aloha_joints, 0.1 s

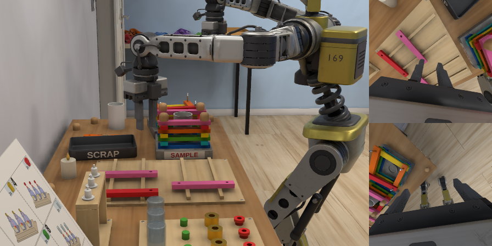R joints 104 20 -85 97 -76 98 -101, 402 -30 243, 0 0 -100, 0 -100 0, 110. L joints 72 101 -74 96 93 -88 -22, 301 562 138, 0 0 -100, -29 -96 0, 32. Torso joints 370. Base. Camera -416 1614 509, 48 -83 -28, -87 -50 1
[1.265, 1.763, -1.287, 1.671, 1.626, -1.544, -0.380, 0.29, 1.814, 0.349, -1.480, 1.695, -1.320, 1.711, -1.768, 1.00, 0.370, 0.000, 0.000, 0.000]

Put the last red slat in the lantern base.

[1.241, 1.770, -1.304, 1.580, 1.628, -1.516, -0.312, 0.29, 1.814, 0.350, -1.480, 1.695, -1.320, 1.712, -1.768, 1.00, 0.370, 0.000, 0.000, 0.000]
